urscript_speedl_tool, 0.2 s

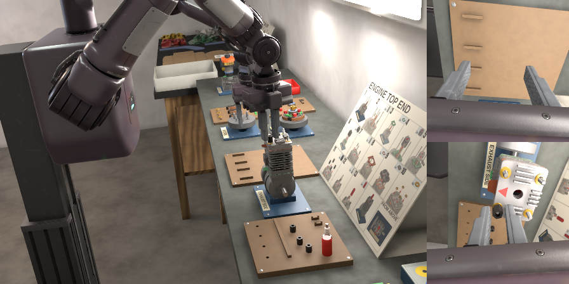R 92 439 1098, 0 100 0, 93 0 36, 18. L 69 501 1372, 0 100 0, 100 0 9, 69. Base. Camera 630, -4 38 93, 99 11 0

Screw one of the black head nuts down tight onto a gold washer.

speedl(in_tool([0.003, -0.003, -0.001, -0.01, 0.00, -2.03]), a=5) # right
rq_move(213) # right
speedl(in_tool([0.000, 0.000, 0.000, 0.00, 0.00, 0.00]), a=5) # left
rq_move(94) # left
set_base([0.000, 0.000, 0.00])
